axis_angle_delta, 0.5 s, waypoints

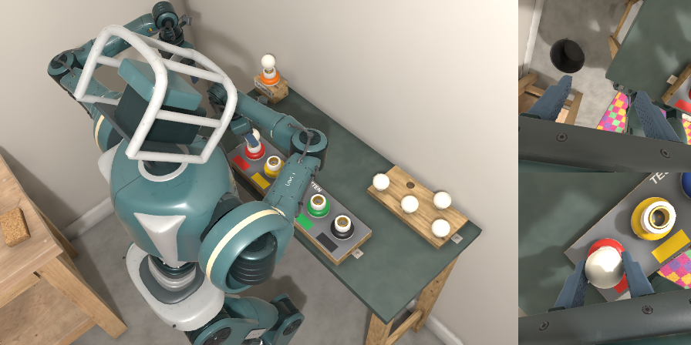R 348 183 108, 24 -13 -96, -47 -89 0, 42. L 314 456 202, 1 0 -100, 22 -97 0, 80. Base. Camera -130 -609 1195, 30 50 -81, 76 -64 -11

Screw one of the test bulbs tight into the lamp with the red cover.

right position: 0.0 0.1 -0.1; rotation: 0.14 -0.06 0.99 0.1; gripper: 5.5
left position: 0.0 0.0 0.0
base: 0.0 0.0 0.0
